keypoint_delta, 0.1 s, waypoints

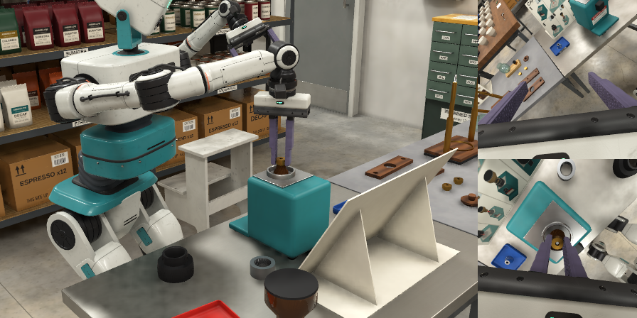R 99 509 1322, 0 100 0, -96 0 27, 23. L 88 385 1874, 47 62 -63, -88 39 -28, 128. Base. Camera 729, 0 36 93, 100 1 0

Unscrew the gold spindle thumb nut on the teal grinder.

R500499501479500514522500485 B500500500
